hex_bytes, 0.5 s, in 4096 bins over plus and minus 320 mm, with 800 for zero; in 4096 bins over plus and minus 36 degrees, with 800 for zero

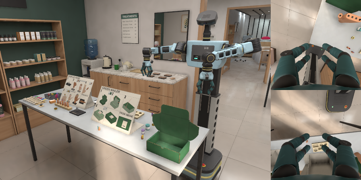R 103 401 1746, 0 100 0, 74 0 -68, 31, tips 19 -24 131, 19 24 131, -19 24 131, -19 -24 131. L 454 387 1175, 0 100 0, -95 0 32, 32, tips 19 24 131, 19 -24 131, -19 -24 131, -19 24 131. Base. Camera 1515, 0 30 95, 100 1 0

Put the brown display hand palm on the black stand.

800800800800800800B7B800800800800800800800800800800800800800800800800800800B63800800800800800800800800800800800800822B814CE
